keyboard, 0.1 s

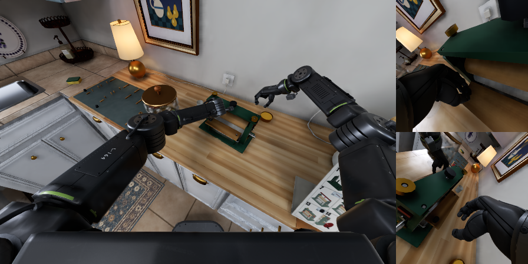R 324 447 528, -2 100 2, -79 -3 62, 28, tips 12 19 105, 20 60 106, 6 60 106, -9 34 56, -18 33 50. L 66 540 518, 9 99 8, 37 4 -93, 10, tips 12 -27 105, 19 -51 106, 5 -48 105, -9 -36 47, -18 -35 43. Base. Head 0 52. Camera 660, 0 79 61, 100 0 0

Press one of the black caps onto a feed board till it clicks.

L> a1 r4 x10
